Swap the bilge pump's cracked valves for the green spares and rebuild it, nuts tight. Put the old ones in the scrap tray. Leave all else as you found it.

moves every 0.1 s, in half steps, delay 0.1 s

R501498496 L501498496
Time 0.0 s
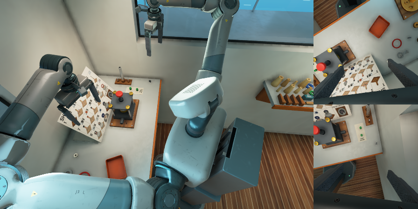C555 R497643447500600500546500589128e581588446 L421653343500600500454500411128e411599260

hold
R500498494500502500500
R500500492497504500500
R500502486494506500500
R498506479490510501500
R497508472487512502500
R497510466484516502500
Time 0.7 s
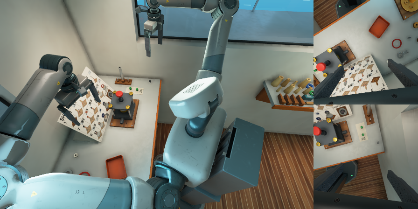C555 R496644445500600497549503587128e581588447 L421653343500600500454500411128e411599260

R495510459482520502500e497498500
R495512453479524499500e499498499
R495512448476528499500e496498499
R493512442472532497500e496502501
R492510436469536497500e497502503
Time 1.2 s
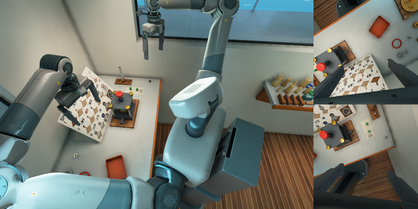C555 R495647437499599484561514578128e581588447 L421653343500600500454500411128e411599260

R491508432465540496500e499504504 L501498499
R490506428462544493500e499504504
R487502425459546490500e497506506
R482498421456550488500e496504504
R481492420452554483500e497506506
